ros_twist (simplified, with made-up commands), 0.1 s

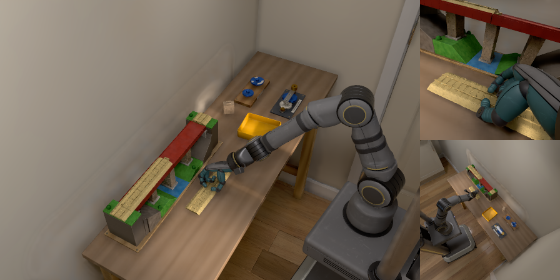R 497 241 9, -3 55 -84, 99 10 3, 7, tips 15 24 90, 15 52 92, 6 37 58. Base. Camera -55 897 1095, 45 -54 -71, -78 -62 -2

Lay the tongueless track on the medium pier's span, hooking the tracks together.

twist: {linear: {x: -0.001, y: 0.001, z: 0.063}, angular: {x: 0.00, y: 0.00, z: 0.00}}
gripper: {position: 0.004}
thumb: {thumb_x: 0.000, thumb_y: 0.000, thumb_z: 0.000}
index: {index_x: 0.000, index_y: 0.000, index_z: 0.000}
middle: {middle_x: 0.000, middle_y: 0.000, middle_z: 0.000}
cmd_vel: {linear: {x: 0.000, y: 0.000}, angular: {z: 0.00}}
